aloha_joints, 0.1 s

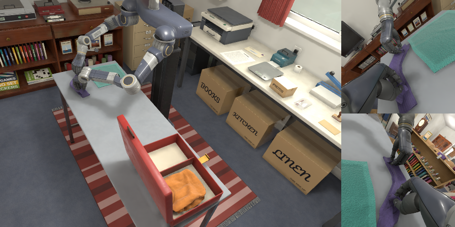R joints 83 60 -106 97 79 -44 -34, 444 -246 33, 4 4 -100, 70 71 6, 0, tips 16 43 122, 21 57 125, 4 56 124, -12 53 121, -28 54 109. L joints 14 62 -88 66 91 -47 -45, 491 -81 33, 1 -6 -100, -8 99 -6, 0, tips 16 -43 122, 21 -58 125, 4 -55 125, -12 -52 122, -28 -54 109. Torso joints 556. Base. Camera 862 1267 1120, -49 -55 -68, -82 56 13
[0.252, 1.073, -1.544, 1.148, 1.583, -0.828, -0.784, 0.00, 0.016, -0.043, 0.122, 0.021, -0.058, 0.125, 0.004, -0.055, 0.125, -0.012, -0.052, 0.122, -0.028, -0.054, 0.109, 1.443, 1.043, -1.853, 1.700, 1.378, -0.767, -0.590, 0.00, 0.016, 0.043, 0.122, 0.021, 0.057, 0.125, 0.004, 0.056, 0.124, -0.012, 0.053, 0.121, -0.028, 0.054, 0.109, 0.556, 0.000, 0.000, 0.000]

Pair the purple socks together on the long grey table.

[0.251, 1.060, -1.553, 1.141, 1.581, -0.815, -0.793, 0.00, 0.017, -0.051, 0.119, 0.021, -0.051, 0.123, 0.004, -0.053, 0.124, -0.012, -0.052, 0.122, -0.027, -0.054, 0.109, 1.452, 1.030, -1.867, 1.693, 1.371, -0.757, -0.603, 0.00, 0.016, 0.050, 0.120, 0.020, 0.051, 0.123, 0.005, 0.054, 0.123, -0.012, 0.053, 0.121, -0.027, 0.055, 0.109, 0.557, 0.000, 0.000, 0.000]
